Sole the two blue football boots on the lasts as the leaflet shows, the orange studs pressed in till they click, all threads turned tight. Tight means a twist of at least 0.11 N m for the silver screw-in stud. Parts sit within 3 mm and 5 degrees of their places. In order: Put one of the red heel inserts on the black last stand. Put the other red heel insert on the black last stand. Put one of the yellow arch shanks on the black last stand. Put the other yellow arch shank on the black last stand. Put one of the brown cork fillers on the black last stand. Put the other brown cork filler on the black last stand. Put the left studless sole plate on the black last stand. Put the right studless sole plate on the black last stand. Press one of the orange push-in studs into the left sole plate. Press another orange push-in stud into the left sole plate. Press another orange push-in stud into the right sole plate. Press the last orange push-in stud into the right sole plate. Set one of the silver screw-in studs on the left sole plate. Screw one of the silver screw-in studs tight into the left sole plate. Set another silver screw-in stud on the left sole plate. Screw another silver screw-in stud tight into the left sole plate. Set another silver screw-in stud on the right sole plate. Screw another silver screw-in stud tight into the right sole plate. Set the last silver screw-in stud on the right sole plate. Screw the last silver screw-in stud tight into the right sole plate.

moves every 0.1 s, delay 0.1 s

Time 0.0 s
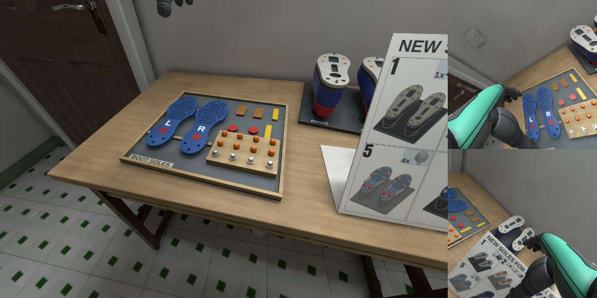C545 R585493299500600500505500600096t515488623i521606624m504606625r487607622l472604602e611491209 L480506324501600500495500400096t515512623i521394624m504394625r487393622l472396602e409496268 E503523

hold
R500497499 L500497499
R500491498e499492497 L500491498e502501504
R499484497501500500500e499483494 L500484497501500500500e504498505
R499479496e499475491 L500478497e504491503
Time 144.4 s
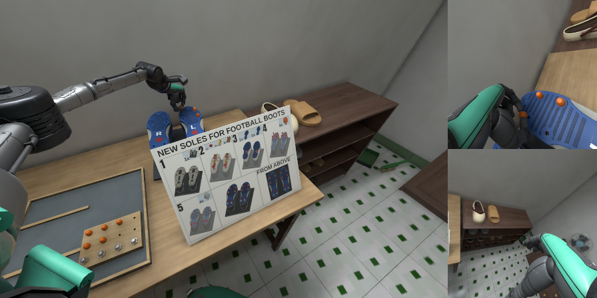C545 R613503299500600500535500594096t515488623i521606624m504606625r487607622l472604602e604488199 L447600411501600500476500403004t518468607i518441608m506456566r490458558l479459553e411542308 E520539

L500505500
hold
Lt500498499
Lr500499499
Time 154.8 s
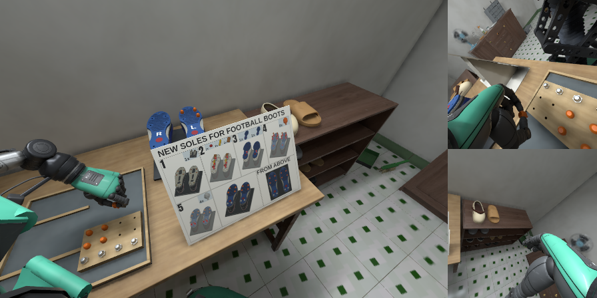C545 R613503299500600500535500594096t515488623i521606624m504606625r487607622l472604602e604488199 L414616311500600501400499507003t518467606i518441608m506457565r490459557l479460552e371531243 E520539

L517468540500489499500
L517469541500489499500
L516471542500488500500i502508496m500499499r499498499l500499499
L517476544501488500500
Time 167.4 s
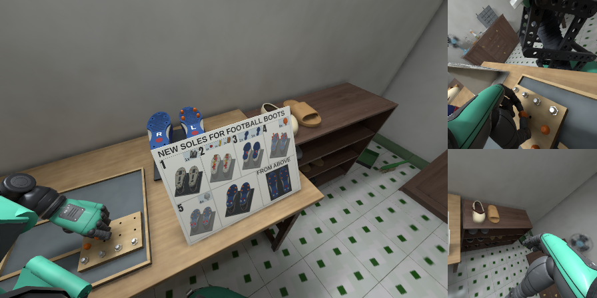C545 R613503299500600500535500594096t515488623i521606624m504606625r487607622l472604602e604489199 L405626291500600501401500515004t518467606i518441608m507456567r490460559l479461554e372530232 E520539

L504482516500494500500
L506481529500489500500
L508477540500485500500m500499498r499499499l500499499
L509476546500483500500
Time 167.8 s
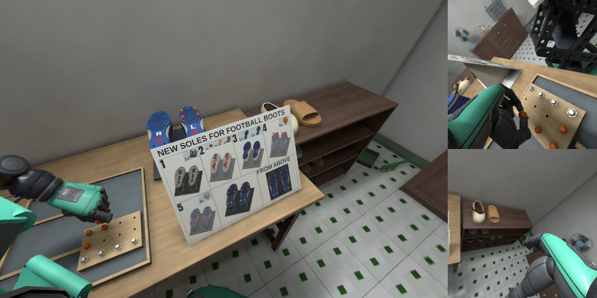C545 R613503299500600500535500594096t515488623i521606624m504606625r487607622l472604602e604488199 L407617300500600501400500502004t518467606i518441608m507456564r490459557l479460552e372529231 E520539

L510475547500483500500
L510475546500483500500r500498499l500499499
L510475545500483500500
L510476546501483500500
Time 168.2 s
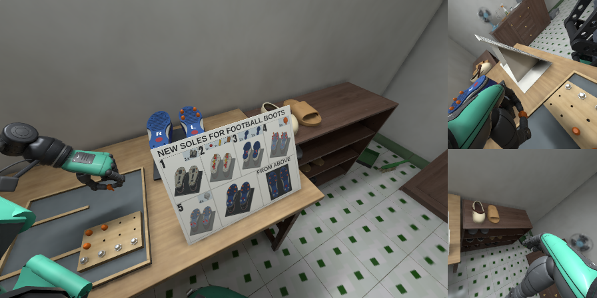C545 R613503299500600500535500594096t515488623i521606624m504606625r487607622l472604602e604488199 L411606320500600500403500477004t518467606i518441608m507455563r490458556l478458551e371530240 E520539

L510478547501483500500
L510482547501483500500
L509486546501483500500
L509491545501483500500
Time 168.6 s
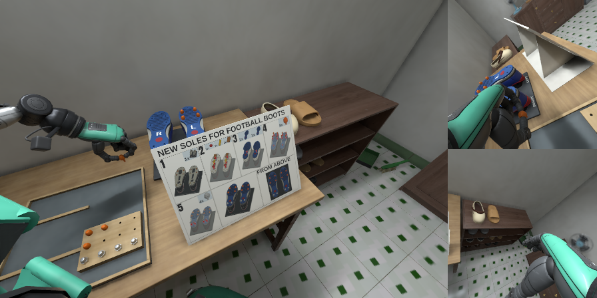C545 R613503299500600500535500594096t515488623i521606624m504606625r487607622l472604602e604488199 L416597340500600500412500453004t518467606i518441608m507455563r490457556l478458551e372531251 E520539

L509495545500483500500
L509498546500482501500
L510500547501482501500
L510500548501482501500
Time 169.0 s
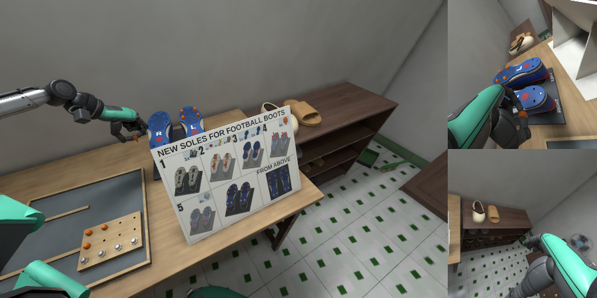C545 R613503299500600500535500594096t515488623i521606624m504606625r487607622l472604602e604488199 L420595360501600499427500432004t518467606i518441608m507455563r490457556l478458551e374534265 E520539

L509501547501482501500
L509501547501483501500
L510501548501483501500e521506534
L510500548501482501500
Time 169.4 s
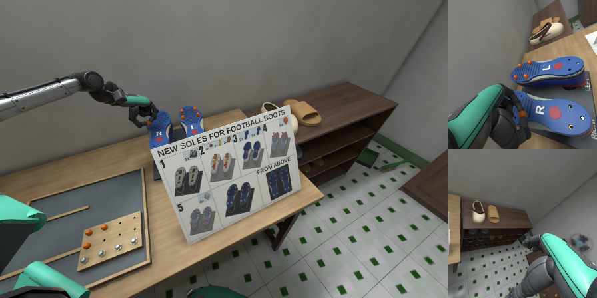C545 R613503299500600500535500594096t515488623i521606624m504606625r487607622l472604602e604488199 L424595380501600499446500416004t518467606i518441608m507455563r490457556l478458551e381538280 E520539

L509499547502482501500
L508504542501484501500
L506507536501486501500
L504511526501490501500
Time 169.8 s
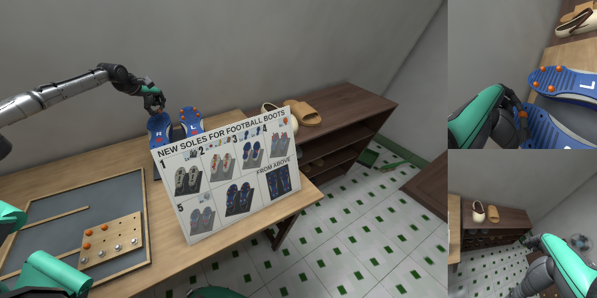C545 R613503299500600500535500594096t515488623i521606624m504606625r487607622l472604602e604488199 L428596399502600499469500405004t518467606i518441608m507455563r490457556l478458551e393541295 E520539

L502514517501494501500
L500510508
hold
L499500500
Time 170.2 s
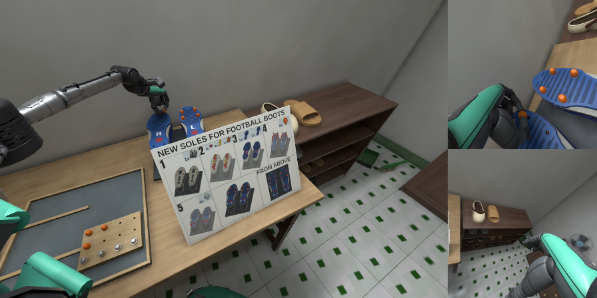C545 R613503299500600500535500594096t515488623i521606624m504606625r487607622l472604602e604488199 L429600406501600500476500403004t518467606i518441608m507455563r490457556l478458551e400543301 E520539

hold
L500501500
L499503500
L499505500
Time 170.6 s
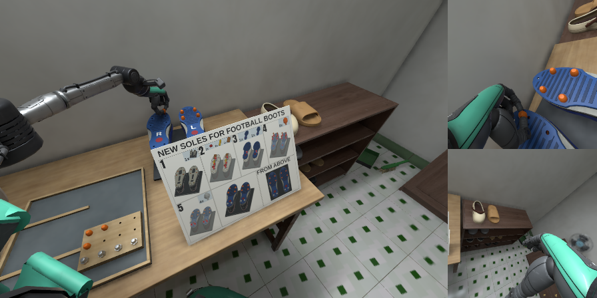C545 R613503299500600500535500594096t515488623i521606624m504606625r487607622l472604602e604488199 L429600406501600500476500403004t518467606i518441608m507455563r490457556l478458551e400543301 E520539

L499506500
L500505500
hold
hold
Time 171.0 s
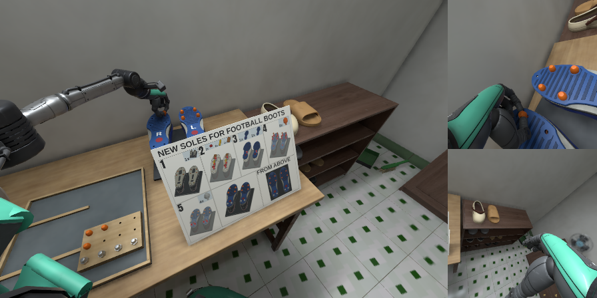C545 R613503299500600500535500594096t515488623i521606624m504606625r487607622l472604602e604488199 L429603406501600500476500403004t518467606i518441608m507455563r490457556l478458551e401544301 E520539

hold
L500502500
L500504500
L501505499
L501504499
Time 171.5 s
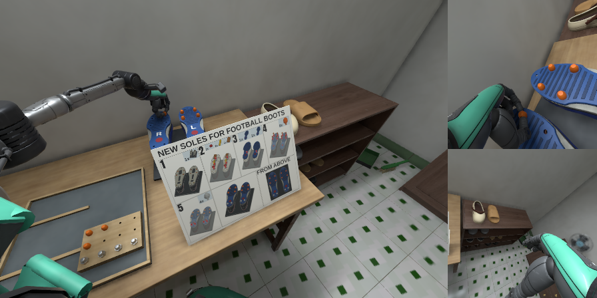C545 R613503299500600500535500594096t515488623i521606624m504606625r487607622l472604602e604488199 L429604406501600500476500403004t518467606i518441608m507455563r490457556l478458551e401544302 E520539

L500503500
hold
hold
hold
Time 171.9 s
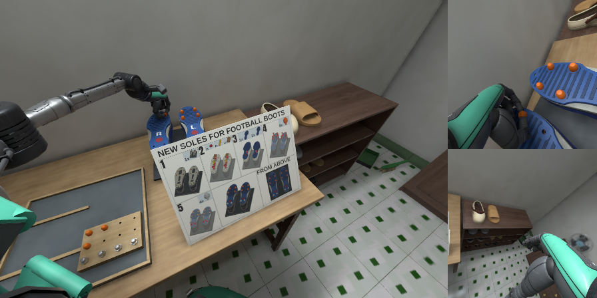C545 R613503299500600500535500594096t515488623i521606624m504606625r487607622l472604602e604488199 L429605406501600500476500403004t518467606i518441608m507455563r490457556l478458551e401545302 E520539

L500501500t500493497i502509495m500500501l501500501
L500503500t501486493i503515491r500500501l501501501
L500505500t502480488i504520486
L500507500i504520486
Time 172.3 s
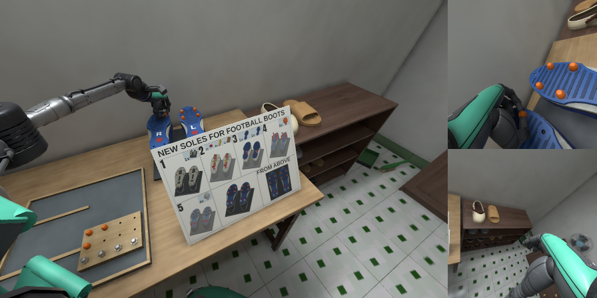C545 R613503299500600500535500594096t515488623i521606624m504606625r487607622l472604602e604488199 L429605406501600501476501403004t517467606i519441608m507455563r490457556l478458551e401545302 E520539

L500509499t503479488i504521486r500500499
L499512500m500500499l500499499
L499513500
L499514500
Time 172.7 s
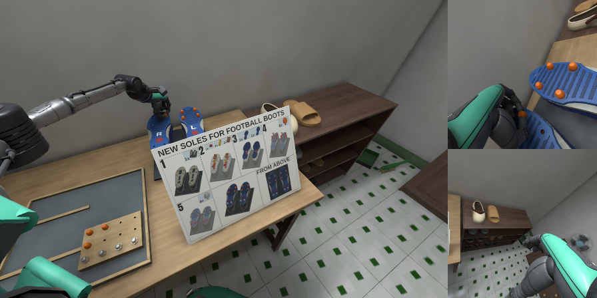C545 R613503299500600500535500594096t515488623i521606624m504606625r487607622l472604602e604489200 L429606407501600501476502403004t517467606i518441608m507455563r490457556l478458551e401546303 E520539

hold
Lt503481489i504520487
L499510500t503483491i504518489
L499506500t503485493i504516491
L499502500t503486493i503515491
L499499500t502487493i503514492
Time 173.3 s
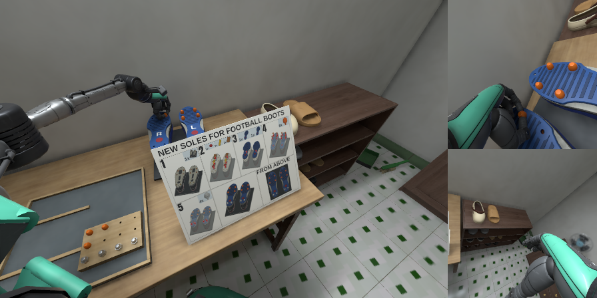C545 R613503299500600500535500594096t515488623i521606624m504606625r487607622l472604602e604489199 L429606406501600501476501403004t517467606i518441608m507455563r490457556l478458551e401546302 E520539

L499498500t502488494i503513493
L500497500
L500497500t501492496i501509495m500499500
L501497500
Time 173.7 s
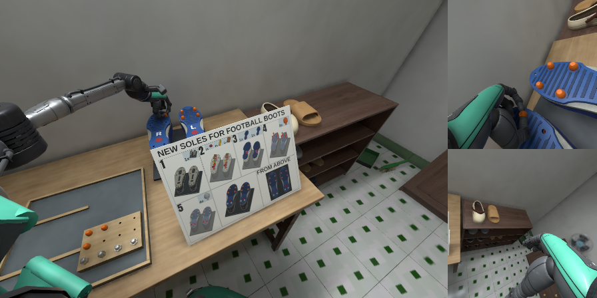C545 R613503299500600500535500594096t515488623i521606624m504606625r487607622l472604602e604488199 L429605406501600500476500403003t518467607i522442609m507455563r490457556l478458551e401545301 E520539

hold
hold
Lt502494496i501507496
Lt500498499i500502499
Lt500501500i500499500
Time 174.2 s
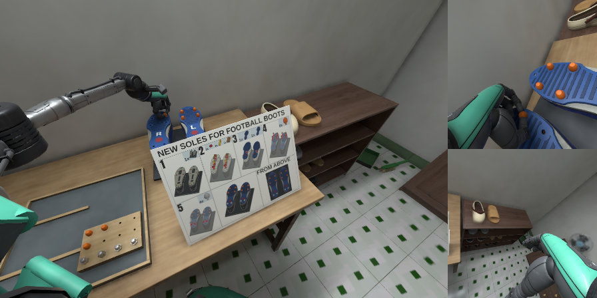C545 R613503299500600500535500594096t515488623i521606624m504606625r487607622l472604602e604488199 L429605406501600500476500403004t517467607i519442609m507455563r490457556l478458551e401545301 E520539

Li500498500
Lt500502500i501497500
Lt500503500i500497500
Lt500507500i499492499m500501505r500502503l500501501
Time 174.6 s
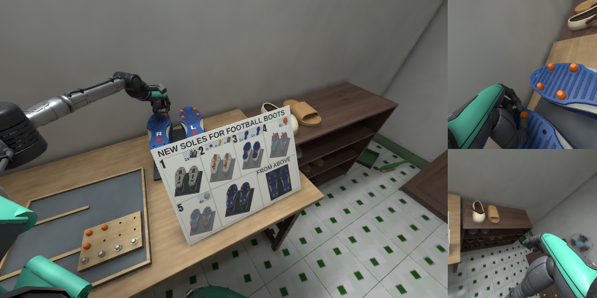C545 R613503299500600500535500594096t515488623i521606624m504606625r487607622l472604602e604488199 L429605406501600500476501403006t517468607i519440609m507455563r490457556l478458551e401545302 E520539

Lt500505500m500501506r500502507l501502505
Lt500503499i499495499m500500506r500500505l500502504
Li499499500m500500506r500500503l501502506
L500499499m500501505r500500502
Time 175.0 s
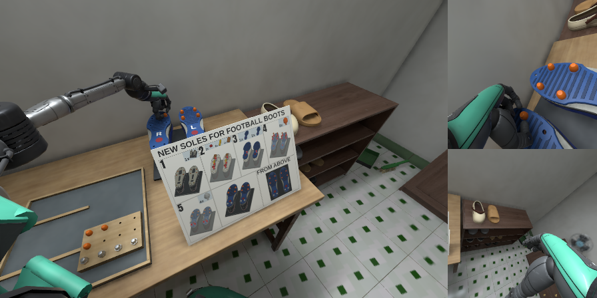C545 R613503299500600500535500594096t515488623i521606624m504606625r487607622l472604602e604488199 L429605406501600500476501403015t517474607i518432608m507455568r490459561l479460554e401545302 E520539

L500492499m500501504l501501504
L500484497500501500500r500500502l500500502
L498483489500505500500r500500502
L494488479500509500500
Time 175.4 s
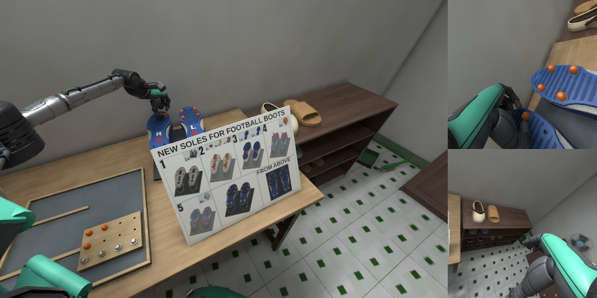C545 R613503299500600500535500594096t515488623i521606624m504606625r487607622l472604602e604488199 L430602405501600500475501403015t517474606i517432608m507456573r490459563l479461559e400544301 E520539

L491494468500513500500r500500502
L489498459499516500500r500501501
L488500455499517500500r500501501
L488500455499517499500m500500501
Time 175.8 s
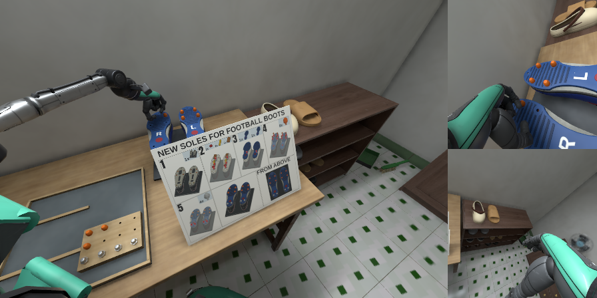C545 R613503299500600500535500594096t515488623i521606624m504606625r487607622l472604602e604488199 L426598393500600501459501409015t517474606i517432608m507456574r490459566l479461559e389542291 E520539

L489500455499518499500
L489500455499518499500
L488500455499518499500
L488500456499518500500
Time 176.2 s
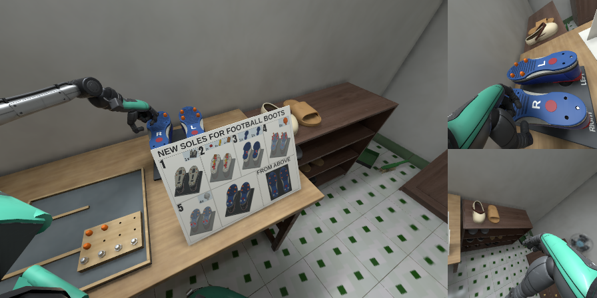C545 R613503299500600500535500594096t515488623i521606624m504606625r487607622l472604602e604488199 L421598374500600501437501422015t517474606i517432608m507456574r490460566l479461559e379538277 E520539

L488501456499518500500
L489503456499518499500e490492472
L489506455499518499500e492495472
L489508456499518499500e493496471
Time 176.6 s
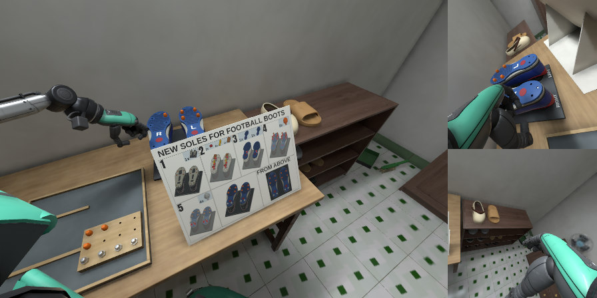C545 R613503299500600500535500594096t515488623i521606624m504606625r487607622l472604602e604488199 L416599355500600501419500442015t517474606i517432608m507456574r490460566l479461559e374533264 E520539

L488513455499518500500
L488516455499518500500
L488519454499518500500
L488520455499518500500
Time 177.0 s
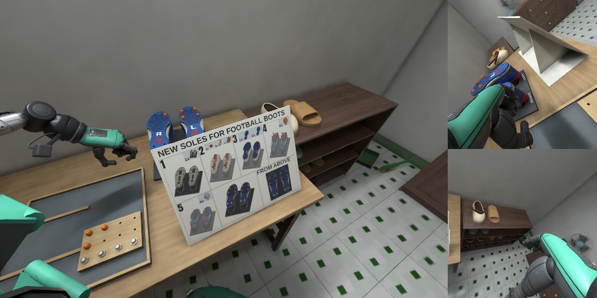C545 R613503299500600500535500594096t515488623i521606624m504606625r487607622l472604602e604488199 L411604336500600501406500465015t517474606i517432608m507456574r490460566l479461559e372531252 E520539

L488521456499518500500
L488521456499517499500
L489520456499517499500
L489520457499517500500
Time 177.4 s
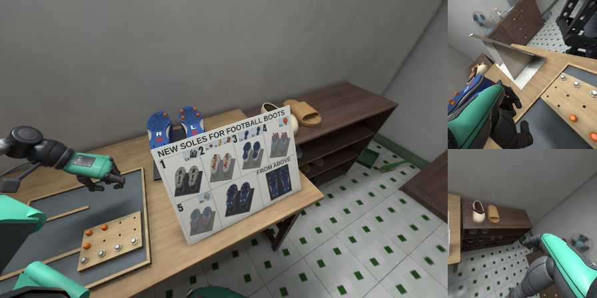C545 R613503299500600500535500594096t515488623i521606624m504606625r487607622l472604602e604488199 L406613317500600501400500490015t517474606i517432608m507456574r490460566l479461559e371529244 E520539

L490520464500515500500
L493520472500512500500
L496521483499507500500
L498520492e499507505
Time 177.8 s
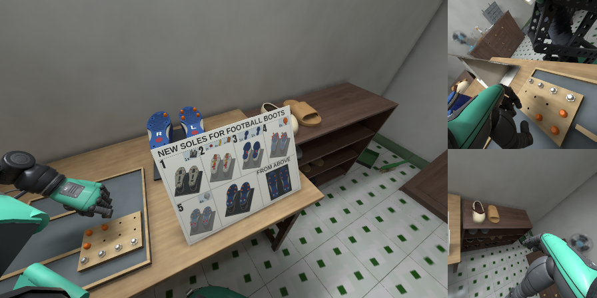C545 R613503299500600500535500594096t515488623i521606624m504606625r487607622l472604602e604488199 L402622301500600501401500512015t517474606i517432608m507456574r490460566l479461559e371528239 E520539

L499512498
L499503500500500501500
hold
hold
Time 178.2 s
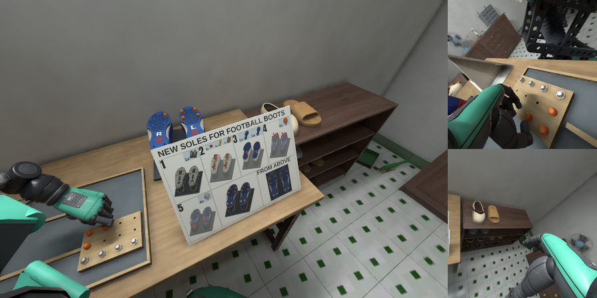C545 R613503299500600500535500594096t515488623i521606624m504606625r487607622l472604602e604488199 L402628299500600500401500515015t517474606i517432608m507456574r490460566l479461559e371530241 E520539

L500509500
L500517501
L501516501
L500510500
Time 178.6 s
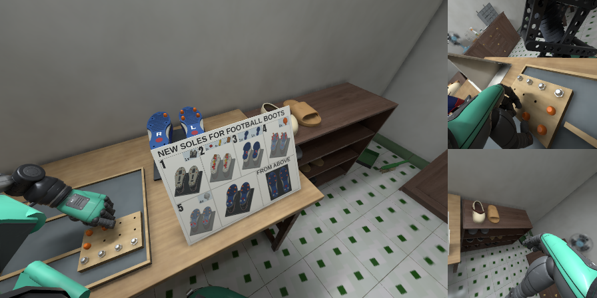C545 R613503299500600500535500594096t515488623i521606624m504606625r487607622l472604602e604489199 L402631300499600500401499514015t517474606i517432608m507456574r490460566l479461559e371531243 E520539

L500505500
hold
hold
Lt500497500i500503500
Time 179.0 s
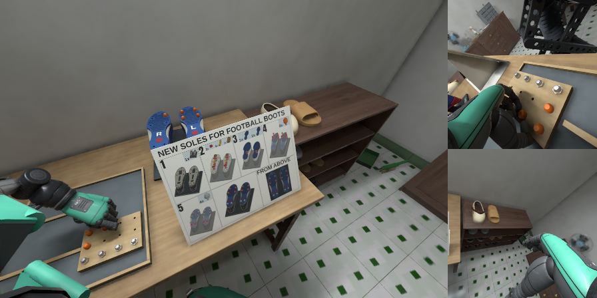C545 R613503299500600500535500594096t515488623i521606624m504606625r487607622l472604602e604488199 L402634300499600500401499514015t517474606i517432608m507456574r490460566l479461559e371532245 E520539

Lt501495500i501505500
Li501505500
Lt500497500i501505500
Lt500498500i501505500
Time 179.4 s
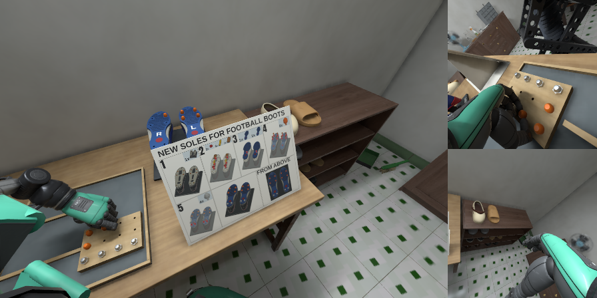C545 R613503299500600500535500594096t515488623i521606624m504606625r487607622l472604602e604488199 L402634300499600500401499514008t518470606i518437608m507456574r490460566l479461559e371532245 E520539

Li500505500
Lt500498500i500503500
Lt500500499i500502499
Lt500498498i501503497m500500498r500500498l500500499
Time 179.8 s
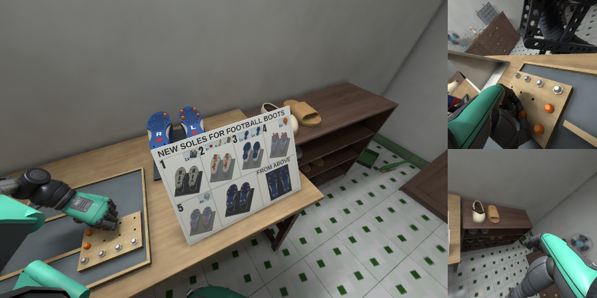C545 R613503299500600500535500594096t515488623i521606624m504606625r487607622l472604602e604488199 L402634300499600500401499514005t518468606i518441609m507456574r490460566l479461559e371531245 E520539

Lt500496497i501506496m500500497r500500497l501500497
L500499500m500500497
L500495500t500495498i501507497m500500497r500500497l501499497
L500490500t500496499m500500497r500500497l501500498
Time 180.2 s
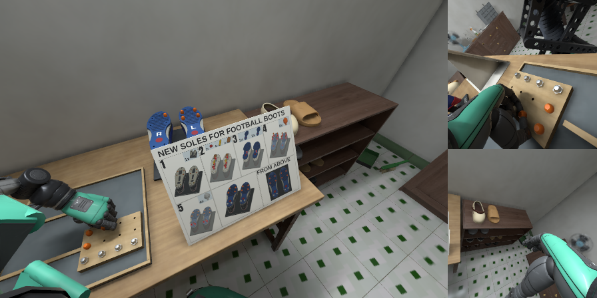C545 R613503299500600500535500594096t515488623i521606624m504606625r487607622l472604602e604488199 L402634300499600500401499514004t518467605i518441608m507456572r490460563l479461557e371531244 E520539

L500487499m500500497l500500498
L500486500m500500497r500500497l500500498
L501481502
L502476505t500496498m500500497r500499497l500499498
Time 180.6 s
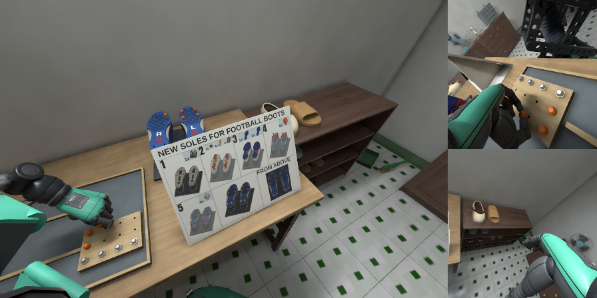C545 R613503299500600500535500594096t515488623i521606624m504606625r487607622l472604602e604488199 L402628300499600501401499514004t518467606i518441608m507456568r490460560l479461554e371530242 E520539

L505475514500496499500
L508476525500492499500m500500497l500499498
L511474535500489500500r499499498
L514472542500488500500
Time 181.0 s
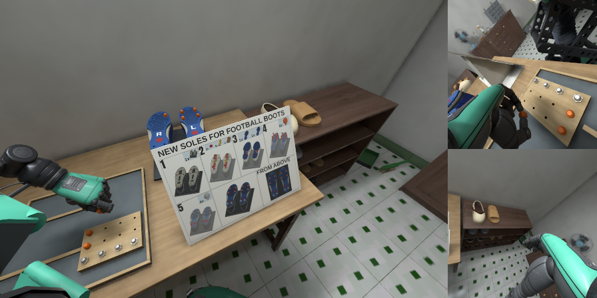C545 R613503299500600500535500594096t515488623i521606624m504606625r487607622l472604602e604489199 L404617308500600501400500507004t518467606i518441608m507456565r491459558l479459552e371529240 E520539

L515471546500487500500m500499498r499499499l500499499
L515470546500487500500
L515471546500487500500r500498499
L516474547501486500500
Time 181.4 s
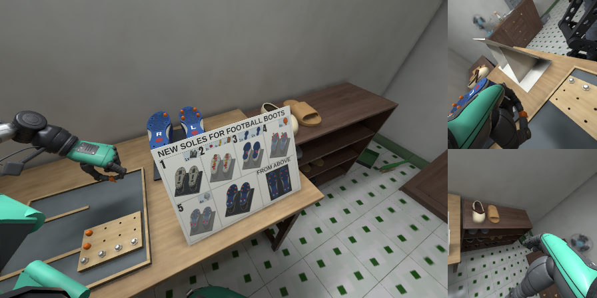C545 R613503299500600500535500594096t515488623i521606624m504606625r487607622l472604602e604488199 L411604327500600500401500488004t518467606i518441608m507455563r490458556l478458551e371530249 E520539

L517479550501486500500
L517484551501485500500
L517491553500484500500
L517496554501484500500
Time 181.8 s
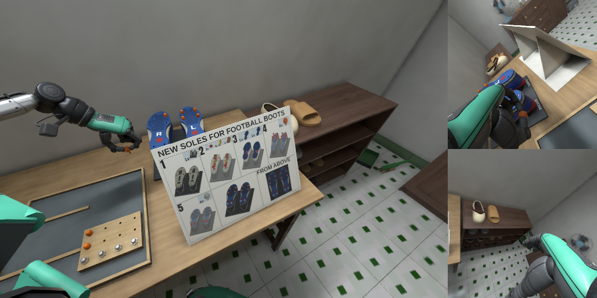C545 R613503299500600500535500594096t515488623i521606624m504606625r487607622l472604602e604488199 L418596348501600500406501466004t518467606i518441608m507455562r490457556l478458551e373533262 E520539

L518499554501484500500
L517500553501484501500
L517501554501485501500
L517501553501485501500e526508539
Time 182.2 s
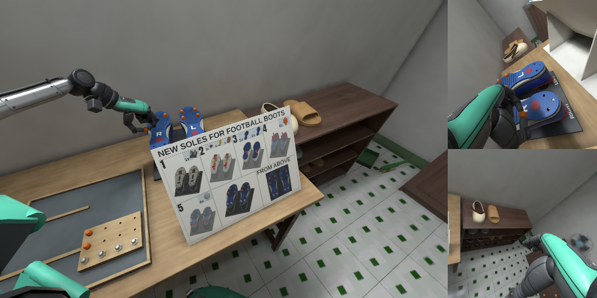C545 R613503299500600500535500594096t515488623i521606624m504606625r487607622l472604602e604488199 L426595371501600499416500445004t518467606i518441608m507455562r490457556l478458551e380538279 E520539

L516502549501485501500e527505535
L514504543502486501500e525504528
L509511530502491501500
L505515519502495501500
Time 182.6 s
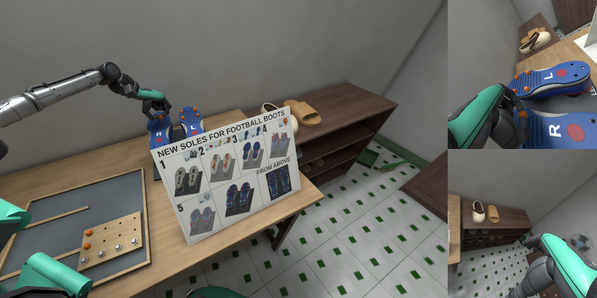C545 R613503299500600500535500594096t515488623i521606624m504606625r487607622l472604602e604488199 L432597391501600499429500429004t518467606i518441608m507455562r490457556l478458551e392541294 E520539

L501512509501498501500
hold
hold
L500500499
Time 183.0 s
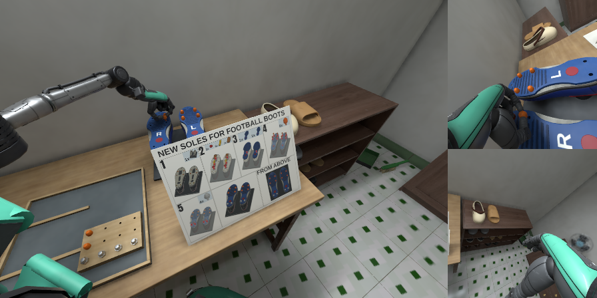C545 R613503299500600500535500594096t515488623i521606624m504606625r487607622l472604602e604488199 L433600395501600500431501428004t518467606i518441608m507455562r490457556l478458551e396543298 E520539

hold
hold
L500503500
L500505500
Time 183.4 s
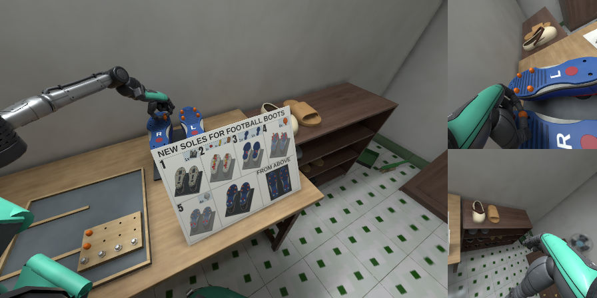C545 R613503299500600500535500594096t515488623i521606624m504606625r487607622l472604602e604489199 L433600395500600500431501428004t518467606i518441608m507455562r490457556l478458551e396543298 E520539

L500506500
L500504500
L500502500
hold
